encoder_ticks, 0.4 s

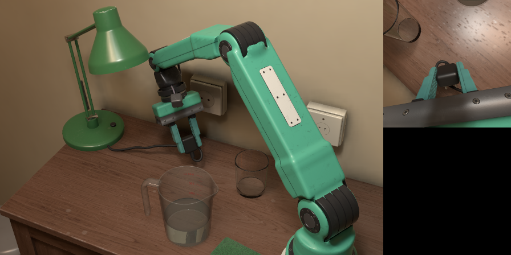R joints -62 43 82 82 11, 214 396 81, -21 -39 -89, -78 62 -9, 35. Camera -798 -153 1020, 70 37 -61, 45 -89 -3
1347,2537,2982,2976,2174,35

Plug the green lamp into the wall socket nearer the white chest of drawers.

1360,2409,3095,2837,2351,26
